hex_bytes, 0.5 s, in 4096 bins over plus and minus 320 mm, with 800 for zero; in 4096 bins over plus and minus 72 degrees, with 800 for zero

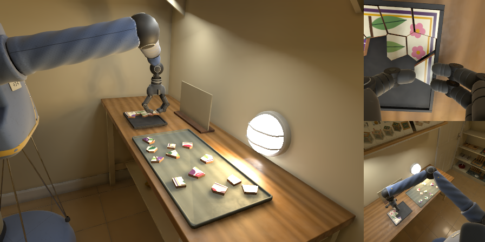R -124 475 1304, 0 100 0, 89 0 46, 25, tips 0 -26 159, 15 21 160, -15 22 160. Base. Camera 519, 3 37 93, 100 -7 0

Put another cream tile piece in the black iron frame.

7FB802843800800800EE4800800800800800800800800800800800800
